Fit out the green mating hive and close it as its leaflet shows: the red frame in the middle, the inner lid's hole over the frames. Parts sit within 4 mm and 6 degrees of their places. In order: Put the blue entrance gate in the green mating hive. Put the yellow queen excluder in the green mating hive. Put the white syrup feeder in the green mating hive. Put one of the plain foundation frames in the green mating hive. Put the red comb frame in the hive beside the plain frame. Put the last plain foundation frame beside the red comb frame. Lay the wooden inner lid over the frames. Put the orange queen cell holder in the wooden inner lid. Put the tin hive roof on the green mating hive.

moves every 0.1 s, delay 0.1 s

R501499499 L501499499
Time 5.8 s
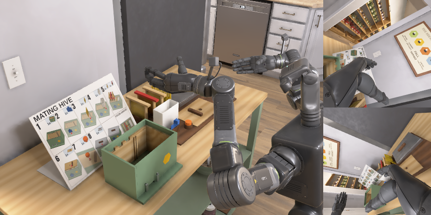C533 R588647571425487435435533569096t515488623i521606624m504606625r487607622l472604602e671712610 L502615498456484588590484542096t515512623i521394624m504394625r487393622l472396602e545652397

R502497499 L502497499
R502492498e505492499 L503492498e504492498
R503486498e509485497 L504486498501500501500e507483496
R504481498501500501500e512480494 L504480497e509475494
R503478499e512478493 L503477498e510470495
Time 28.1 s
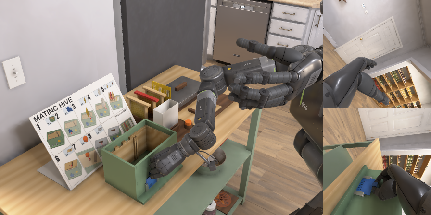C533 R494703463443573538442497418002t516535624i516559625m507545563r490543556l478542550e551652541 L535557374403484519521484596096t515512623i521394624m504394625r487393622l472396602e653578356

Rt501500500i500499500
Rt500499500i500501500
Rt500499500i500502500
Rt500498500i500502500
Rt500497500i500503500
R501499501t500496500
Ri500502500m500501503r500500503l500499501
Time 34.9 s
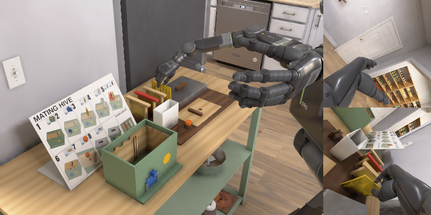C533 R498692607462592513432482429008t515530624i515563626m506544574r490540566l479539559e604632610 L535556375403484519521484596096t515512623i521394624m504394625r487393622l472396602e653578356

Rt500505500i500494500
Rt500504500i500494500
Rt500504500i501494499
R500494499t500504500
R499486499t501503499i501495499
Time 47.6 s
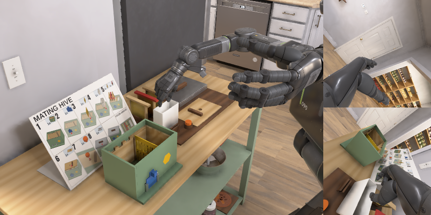C533 R502685554478597514439497421027t515518624i515576625m506543574r490540566l479539560e593633606 L535556374403484519521484596096t515512623i521394624m504394625r487393622l472396602e653578356

R503505511
hold
R500499499
hold
hold
hold
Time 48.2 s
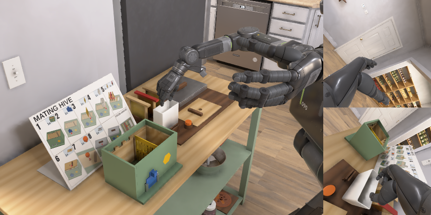C533 R504688560479597515439499421027t515518624i515576625m506543574r490540566l479539560e596633607 L535556374403484519521484596096t515512623i521394624m504394625r487393622l472396602e653578356

hold
hold
hold
R499499498
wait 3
Re499496500
hold
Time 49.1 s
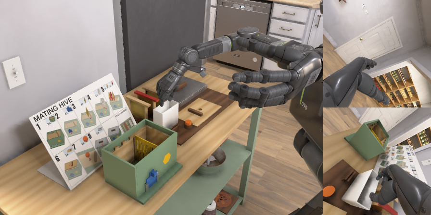C533 R504688560479597515439499421027t515518624i515576625m506543574r490540566l479539560e595633607 L535556374403484519521484596096t515512623i521394624m504394625r487393622l472396602e653578356

Re500491501
hold
Re498490500
hold
Re497489500
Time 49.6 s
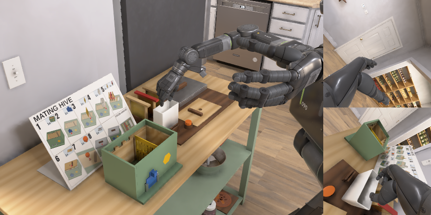C533 R504688560479597515439499421027t515518624i515576625m506543574r490540566l479539560e595630607 L535556374403484519521484596096t515512623i521394624m504394625r487393622l472396602e653578356

hold
Re498491499 Le500500501
hold
hold
hold
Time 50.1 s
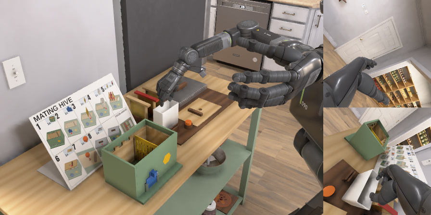C533 R504688560479597515439499421027t515518624i515576625m506543574r490540566l479539560e594626607 L535557374403484519521484596096t515512623i521394624m504394625r487393622l472396602e653578356

hold
R500501500t500499500i500501500
R500506499501501500500t500493500i500507500
R500513499t500488500i500512500
R500516499501501499500t500485500i500514500
R500515500
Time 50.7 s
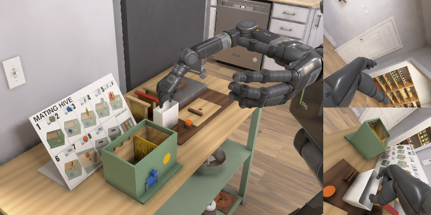C533 R504691560479597516439500421036t515512624i515583625m506543574r490540566l479539560e594626606 L535556374403484519521484596096t515512623i521394624m504394625r487393622l472396602e653577356

R500509500
hold
hold
hold
Rt499498501i504502501
Rt499495500i504508499
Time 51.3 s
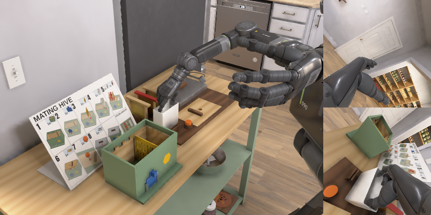C533 R504695560480597516438501421052t515501624i515592625m506543574r490540566l479539560e593627606 L535556374403484519521484596096t515512623i521394624m504394625r487393622l472396602e653577356

Rt499494500i504508499
Rt498491499i503508499
Rt497490498i504508498
Rt496482494i504508498
Rt497482494i504508498
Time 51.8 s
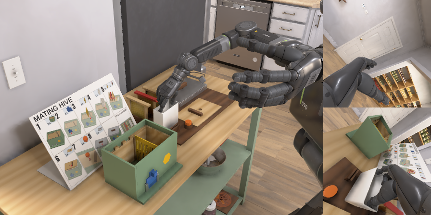C533 R504695560480597516438500421057t513498626i521597625m506543574r490540566l479539560e593627606 L535556374403484519521484596096t515512623i521394624m504394625r487393622l472396602e653577356

Ri504508498
Rt498482494i502508498
Rt498482494i500508498
hold
hold
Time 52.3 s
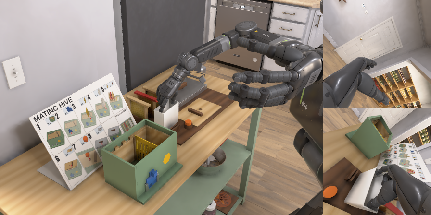C533 R504695560480597516438500421058t512495625i522594626m506543574r490540566l479539560e593627606 L535556374403484519521484596096t515512623i521394624m504394625r487393622l472396602e653577356

R500490500
R498478500501501500500
R493462497500507500500
R490455494500513499500
R489455490499517499500
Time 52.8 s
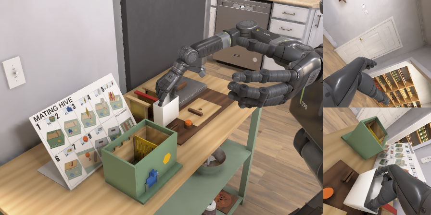C533 R502685560481597517433500425059t512494624i522592626m506543574r490540566l479539560e594626606 L535556375403484519521484596096t515512623i521394624m504394625r487393622l472396602e653577356

R490460489499519499500
R492464487499520499500e488486493
R492465485499520499500
R493465482499520499500
R494465480499520499500
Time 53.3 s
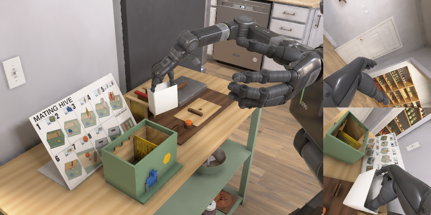C533 R498666554489597520413500451059t512493624i522591626m506543574r490540566l479539560e588620603 L535557374403484519521484596096t515512623i521394624m504394625r487393622l472396602e653578356

R494466478500520499500
R494467476500520499500
R494469473500520499500e473479475
R495471471500520499500e474476472
R496473468501520499500
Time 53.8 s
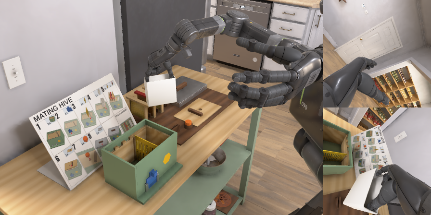C533 R496650542498598521401502484059t511493624i522591626m506543574r490540566l479539560e576611594 L535557374403484519521484596096t515512623i521394624m504394625r487393622l472396602e653578356

R496476465501520499500
R496481463502519500500
R496487462502520500500
R497493462502520500500
R497500462502520500500e478489453
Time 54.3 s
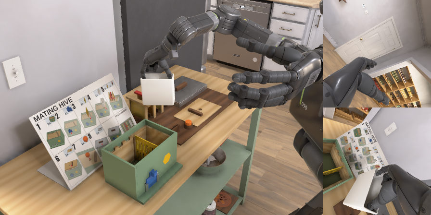C533 R494640524507597522402503519059t511493624i522591626m506543574r490540566l479539560e563601574 L535557374403484519521484596096t515512623i521394624m504394625r487393622l472396602e653578356

R496507464502519500500e480493452
R496512466502519501500
R496521468501519501500
R496527470501518501500
R497530477501513501500
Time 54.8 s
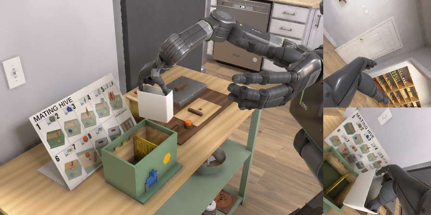C533 R492647506514597521414501551059t511493624i522591626m506543574r490540566l479539560e553600551 L535557374403484519521484596096t515512623i521394624m504394625r487393622l472396602e653578356

R498526486500507501500
R500516495500503500500
hold
hold
hold
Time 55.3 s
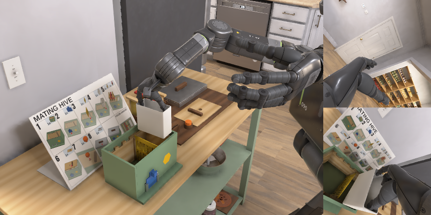C533 R491656500516597521420500560059t511493624i522591626m506543574r490540566l479539560e549606541 L535557374403484519521484596096t515512623i521394624m504394625r487393622l472396602e653578356

hold
hold
hold
hold
hold
hold
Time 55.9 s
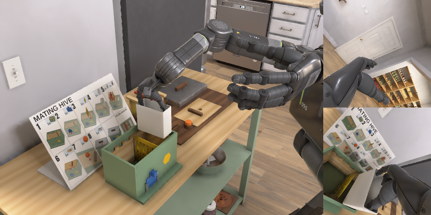C533 R491656500516597521420500559059t511493624i522591626m506543574r490540566l479539560e549606541 L535557374403484519521484596096t515512623i521394624m504394625r487393622l472396602e653578356

hold
R501499503
R502499503
hold
hold
R501498501
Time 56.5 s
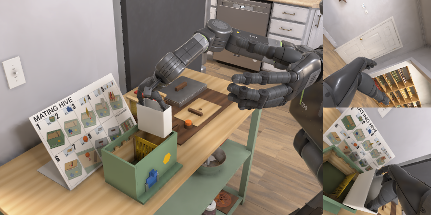C533 R492656500516597521420500559059t511493624i522591626m506543574r490540566l479539560e549606541 L535557374403484519521484596096t515512623i521394624m504394625r487393622l472396602e653578356

hold
R500500502501501501500
R499504502503504503500
R499509502503504503500
R500515502502503502500e498505495
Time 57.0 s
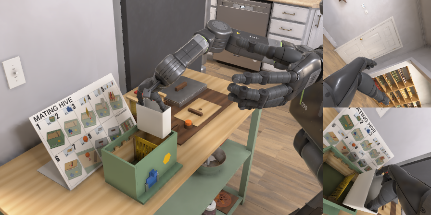C533 R491657501514596522421498561059t511493624i522591626m506543574r490540566l479539560e549606540 L535557374403484519521484596096t515512623i521394624m504394625r487393622l472396602e653578356

R500515502
hold
hold
hold
hold
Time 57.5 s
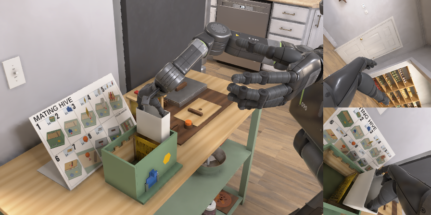C533 R491662501513596524423495563059t511493624i522591626m506543574r490540566l479539560e548608539 L535557374403484519521484596096t515512623i521394624m504394625r487393622l472396602e653578356

R501499501
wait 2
R501500502
R501501501500500499500
R501503501
R501503501
R501503501
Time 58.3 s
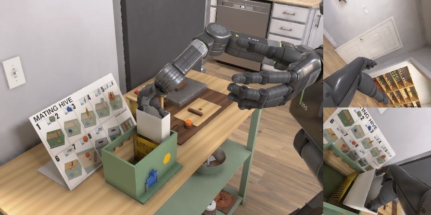C533 R491663501514596524423496563059t511493624i522591626m506543574r490540566l479539560e548609539 L535557374403484519521484596096t515512623i521394624m504394625r487393622l472396602e653578356

R501503502
R501504502
R501504501
R501503501
hold
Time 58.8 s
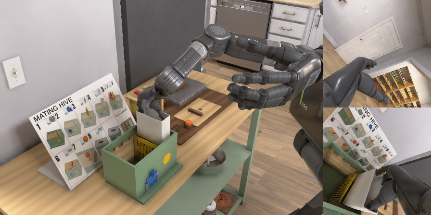C533 R491666501514596524423496563059t511493624i522591626m506543574r490540566l479539560e548610539 L535557374403484519521484596096t515512623i521394624m504394625r487393622l472396602e653578356

hold
hold
hold
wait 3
R501507501501499500500
R501517501
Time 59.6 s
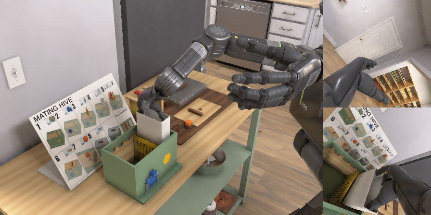C533 R491666501514596524422496563059t511493624i522591626m506543574r490540566l479539560e548610539 L535557374403484519521484596096t515512623i521394624m504394625r487393622l472396602e653578356

R501526501
R500528502
R501529501e498512497
R501529501
R501529501
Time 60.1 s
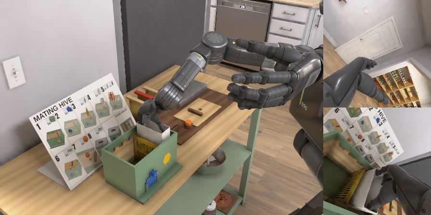C533 R491680501514596525422495562059t511493624i522591626m506543574r490540566l479539560e547616538 L535557374403484519521484596096t515512623i521394624m504394625r487393622l472396602e653578356

R501529502
R501527501
R501523501
R501513501
hold
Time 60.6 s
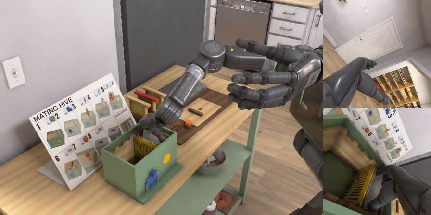C533 R491693501514596525422495562059t511493624i522591626m506543574r490540566l479539560e546624536 L535557374403484519521484596096t515512623i521394624m504394625r487393622l472396602e653578356

R501499501
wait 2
Rt502502500i499500499
Rt502501500i498502499
Ri497502499
Ri498500499
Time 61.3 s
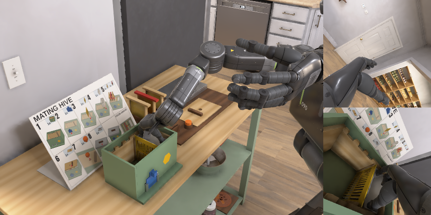C533 R491694501514596525422495562058t513495624i521592626m506543574r490540566l479539560e546625536 L535557374403484519521484596096t515512623i521394624m504394625r487393622l472396602e653578356

Rt500500499
Ri501496500
Ri502496500
hold
hold
R501490501t502509501i494493500
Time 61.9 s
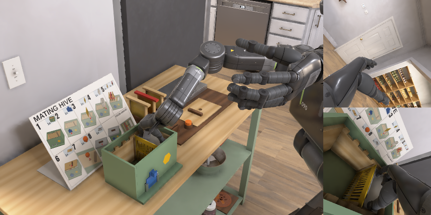C533 R491694501514596525422495562055t513495623i521587625m506543574r490540566l479539560e546625536 L535557374403484519521484596096t515512623i521394624m504394625r487393622l472396602e653578356

R501479501t502515501i494488500
R501469501t502515501i496487501
R501466501t501512500i499489500e502480503
R501465501t500511500i500495500e502480502
R501467502t500510500i500496500e502481501
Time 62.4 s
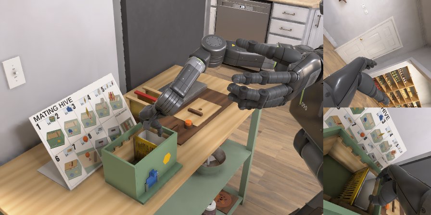C533 R491682501514596525422495562029t515513624i515572625m506543574r490540566l479539560e546619538 L535557374403484519521484596096t515512623i521394624m504394625r487393622l472396602e653578356

R501478502t500509500
R501491501t500501499i500494499l500500499
Rt500500499i500499500
R500499501t500501500i500499500
Rt501508500i501494499m500500499r500500499
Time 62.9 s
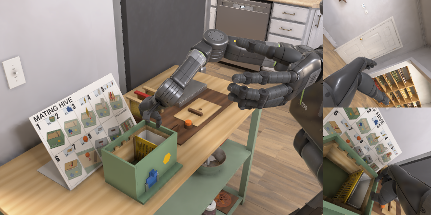C533 R491675501514596525422495562020t515521624i515568625m506543574r490540566l479539559e547614538 L535557374403484519521484596096t515512623i521394624m504394625r487393622l472396602e653578356

Rt500504501i500496500
Rt499487502i499511502
Rt500470501i499533501m500500501r500500501
Rt500467498i499534499l500500501
Ri500525496
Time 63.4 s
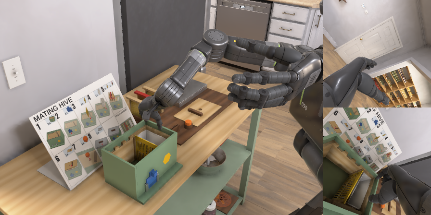C533 R491675501514596525422495562046t515504626i515588627m506543574r490540566l479539559e547614538 L535557374403484519521484596096t515512623i521394624m504394625r487393622l472396602e653578356

Rt500489497
Ri501504499
Rt500498500
hold
hold
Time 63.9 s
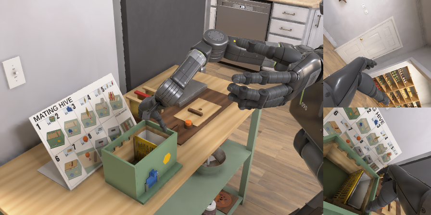C533 R491675501514596525422495562071t515488623i515605624m506543574r490540566l479539560e547614538 L535557374403484519521484596096t515512623i521394624m504394625r487393622l472396602e653578356

hold
R499491505t500510501i500495501
R496482510500498500500t500511501i500489501
R489475522500493500500t500512501i500488501
R485474533499487499500t500512500i500491499
R484475537499483498500t500513500i500490499
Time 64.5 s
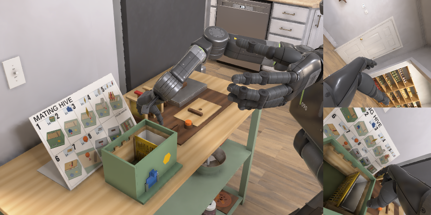C533 R489671503514596525421495561056t515498624i515595626m506543574r490540566l479539560e548612542 L535557374403484519521484596096t515512623i521394624m504394625r487393622l472396602e653578356

R485478536499481497500t500512500i500488500
R486481534498480498500t500512500i500487500e513490535
R487482535498480498500t500510500i500487500
R487482537498479498500t500509500i500490500
R487484539498479498500t500506500i500496500
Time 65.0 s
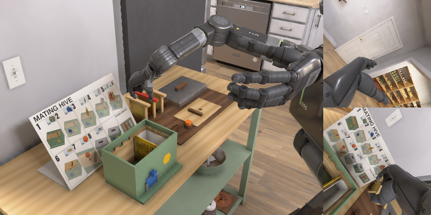C533 R480659522509596527405500530026t515518624i515575625m506543574r490540566l479539560e554607560 L535557374403484519521484596096t515512623i521394624m504394625r487393622l472396602e653578356

R488486541497480499500t500502500i499497500
R488488543497480500500i500498500
R489491545498479501500t501505499i501492499m500500499r500500499l500500499e518504530
R491495545499479502500t500502500i500498500m500501500r499500500
R493499545500479503500i499502500r499500500
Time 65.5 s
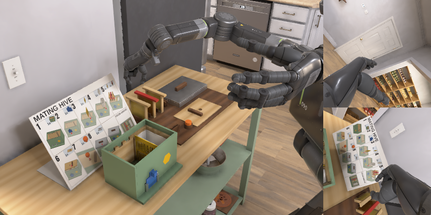C533 R473653540502597526400503498018t515523624i515569625m506543574r490540566l479539560e562608577 L535557374403484519521484596096t515512623i521394624m504394625r487393622l472396602e653578356

R494505545500479504500r500500501
R496513542501480504500t500499500
R499519538502480505500l501500500
R502526531502480505500
R504530526502480505500
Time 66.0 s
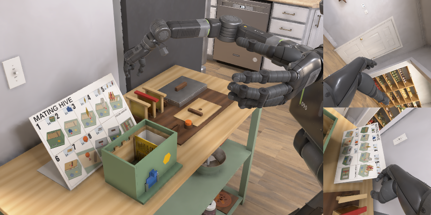C533 R469657564486596524409497460017t515524624i515569625m506544574r490540566l479539559e570616589 L535557374403484519521484596096t515512623i521394624m504394625r487393622l472396602e653578356

R505533519502480505500
R506536514502480505500
R507541509502480505500e507519507
R506544506502481504500
R505540503501486503500
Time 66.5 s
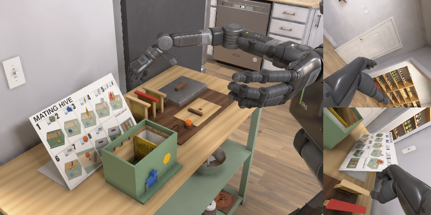C533 R470675573470593520428492431018t515524624i515570625m506544574r490540567l479539559e576626595 L535556374403484519521484596096t515512623i521394624m504394625r487393622l472396602e653577356

R503532501
R502516499500497501500
R501505499
hold
hold
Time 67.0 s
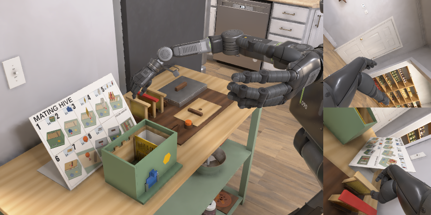C533 R471688574465592516439491422018t515524624i515570625m506544574r490540567l479539559e577633595 L535557374403484519521484596096t515512623i521394624m504394625r487393622l472396602e653577356

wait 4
R501499499
R500499498
R500499498
hold
hold
hold
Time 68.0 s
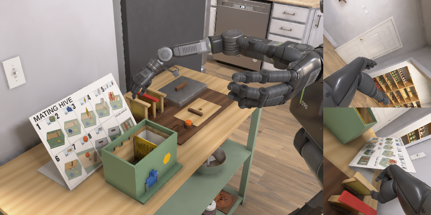C533 R471688574465592516439491422018t515524624i515570625m506544574r490540567l479539559e576633595 L535557374403484519521484596096t515512623i521394624m504394625r487393622l472396602e653577356

R500506499501500500500
R500512499
R500516499
R500515500
R500510500
hold
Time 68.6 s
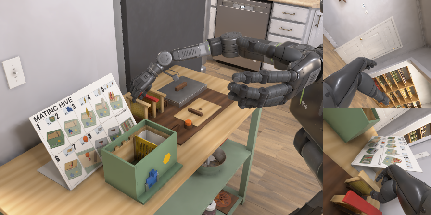C533 R471694574465592517439491422018t515524624i515570625m506544574r490540567l479539559e576635594 L535557374403484519521484596096t515512623i521394624m504394625r487393622l472396602e653577356

hold
hold
Rt500505500i500496500
hold
Rt500505500i500495500
Rt500504500i500495500
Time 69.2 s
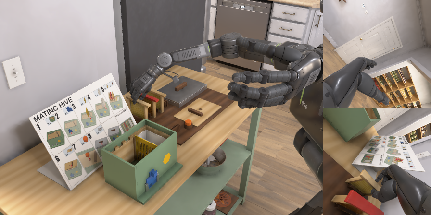C533 R471695574465592517439491422013t515528624i515567625m506544574r490540567l479539559e575636594 L535557374403484519521484596096t515512623i521394624m504394625r487393622l472396602e653577356

Rt500504500i501495500
Rt500504500i501495500
Rt500503499i500496499r500500499
Rt501509497i501491497m500500498r500500497l500501498
Rt501515495i502485495m500500497l500500497
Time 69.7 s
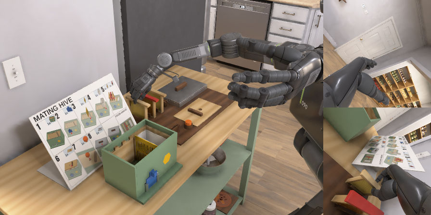C533 R471695574465592517439491422008t515531625i515562626m506544574r490540566l479539559e575636594 L535557374403484519521484596096t515512623i521394624m504394625r487393622l472396602e653577356

Rt501516495i502485495m500500497r500500497l501500497
R501494499t501517495i502485495m500500497r500500497l501500498
R501485499m500500497r500500497l501501498
R500476500i503485495m500500497r500500497l500500498
R500471499m500500497r500500497l500500498e501486503
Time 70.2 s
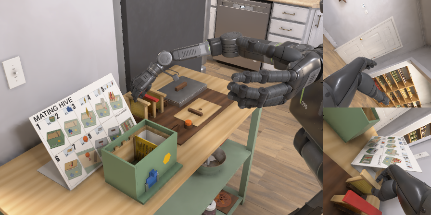C533 R471692574465592517439491422006t515532624i515562625m506544569r490540561l479540555e576635594 L535557374403484519521484596096t515512623i521394624m504394625r487393622l472396602e653577356

R503470494
R508469486500500499500m500500497r500501497l500501498
R512467476
R513465467500500498500t502516495m500500497
R513463461500500498500r499501499l500501499
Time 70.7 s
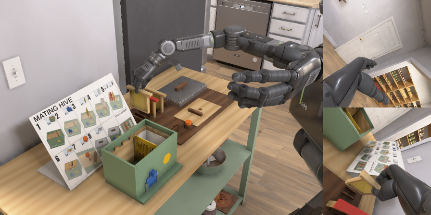C533 R474677567466592517439492422006t515532624i517562625m507544565r490541557l479540552e578628597 L535556375403484519521484596096t515512623i521394624m504394625r487393622l472396602e653578356

R511462457501500497500
R508464454501499497500e490482491
R504467452500499497500m500501499r500502499e486481487
R501471450
R498474448500500498500
